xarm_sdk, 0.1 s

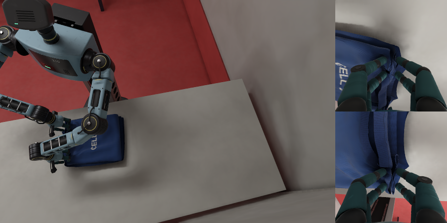R 325 24 78, -8 19 -98, 36 -91 -20, 19, tips 18 -18 130, 19 18 131, -19 17 131, -19 -17 130. L 490 102 77, -11 18 -98, 53 -82 -21, 18, tips 19 18 131, 19 -17 131, -19 -17 131, -19 16 131. Base. Camera 568 651 1362, -37 -6 -93, -29 96 5
right.set_servo_cartesian([324.9, 24.4, 77.7, -168.3, 0.2, 21.9])
right.set_gripper_position(147)
right.move_thumb(18.5, -17.5, 130.5)
right.move_index(18.6, 18.0, 130.8)
right.move_middle(-18.6, 16.8, 130.8)
right.move_ring(-18.6, -17.5, 130.3)
left.set_servo_cartesian([490.3, 102.2, 76.7, -167.9, 0.0, 32.7])
left.set_gripper_position(138)
left.move_thumb(18.6, 17.6, 130.9)
left.move_index(18.6, -16.7, 130.8)
left.move_middle(-18.6, -16.9, 131.2)
left.move_ring(-18.6, 15.8, 130.9)
base.move(0.0, 0.0, 0.0)

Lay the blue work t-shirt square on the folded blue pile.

right.set_servo_cartesian([328.1, 17.0, 77.2, -170.3, 0.3, 22.2])
right.set_gripper_position(145)
right.move_thumb(18.5, -17.4, 130.5)
right.move_index(18.6, 18.0, 130.7)
right.move_middle(-18.6, 16.4, 130.8)
right.move_ring(-18.6, -17.1, 130.2)
left.set_servo_cartesian([494.2, 95.4, 76.5, -170.5, 0.1, 32.2])
left.set_gripper_position(135)
left.move_thumb(18.6, 16.6, 130.3)
left.move_index(18.6, -16.5, 130.7)
left.move_middle(-18.6, -16.2, 130.8)
left.move_ring(-18.6, 15.4, 130.8)
base.move(0.2, -0.2, 0.0)
